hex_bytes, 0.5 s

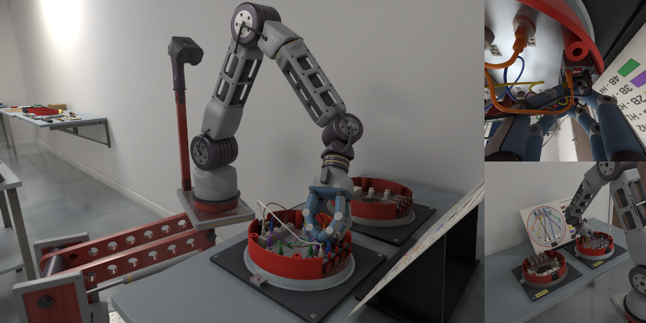R 163 338 607, -29 77 -58, 80 -13 -58, 0, tips 18 -6 144, 18 8 144, -18 6 147, -18 -2 145. Base. Camera 414, -1 27 96, 100 2 0

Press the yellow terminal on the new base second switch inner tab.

7D67FC7D0800800800FFF7FE7498C28008AB8F3800800800800800800800800800
